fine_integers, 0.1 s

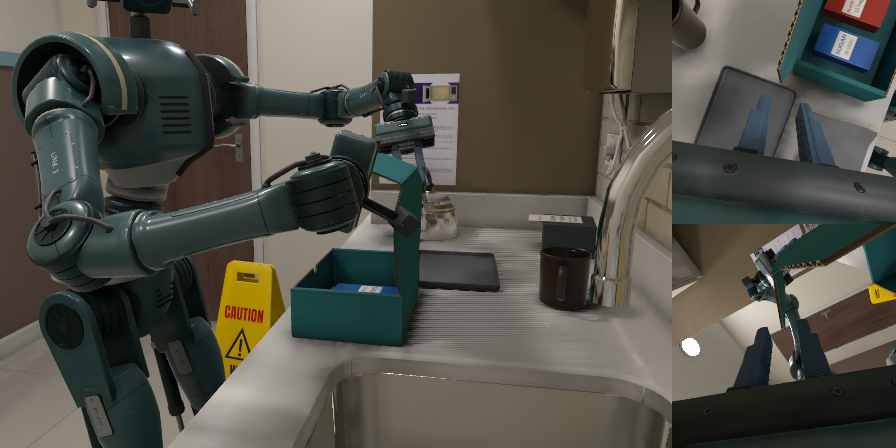R 497 -209 247, -6 100 1, -26 -1 -96, 26. L 512 128 194, 26 -47 -84, -96 -23 -17, 26. Base. Camera 685 -973 336, -28 94 -20, 96 28 0
49653,-20934,24671,-15593,1628,2580,2581,51210,12843,19379,21791,-18071,7755,2575,0,0,0

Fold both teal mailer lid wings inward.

49783,-23501,24770,-15621,357,1326,2581,51207,12835,19383,21792,-18073,7754,2575,-6,18,0
